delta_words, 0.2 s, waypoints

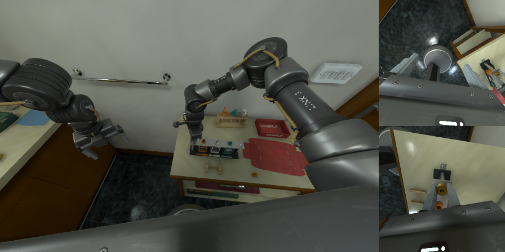R 22 590 373, 1 100 -1, -26 1 97, 25. L -304 438 238, 0 100 0, 81 0 58, 110. Camera 1541, 0 79 62, 100 0 0

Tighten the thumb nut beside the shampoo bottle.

R away 1 cw 27 close 13 L right 0
